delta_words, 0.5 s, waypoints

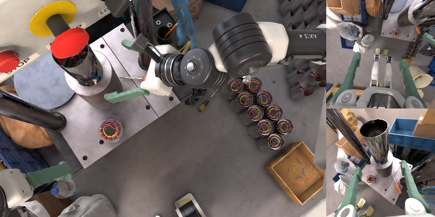R -102 723 214, -73 66 18, 26 2 96, 124. L -235 579 -55, 0 100 0, 82 0 57, 124. Camera 1060, 0 99 17, 100 0 0

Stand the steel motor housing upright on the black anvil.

R right 43 up 9 near 11 tipaway 0 L right 0 tipaway 0
